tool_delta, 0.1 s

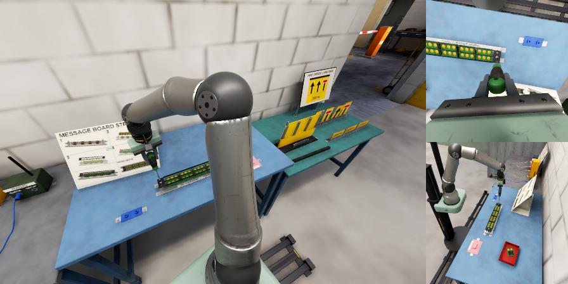R -265 485 449, -3 100 5, -79 0 -61, 31. Base. Camera 713, 0 66 75, 100 0 0

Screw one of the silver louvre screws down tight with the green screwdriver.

R501500500497500443491 B500500500
